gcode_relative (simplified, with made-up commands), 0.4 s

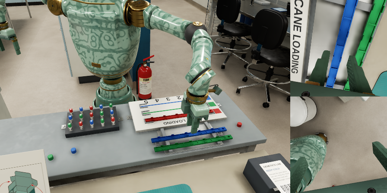R 319 -431 966, 0 0 -100, 0 -100 0, 110. L 464 612 908, -1 0 -100, 81 58 -1, 30. Base. Camera 1077 692 1457, -75 -32 -57, -39 92 0

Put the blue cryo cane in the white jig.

T2 G91 G1 X0.1 Y0.7 Z-10.2 A0.1 B-0.4 C-0.5 S30.2
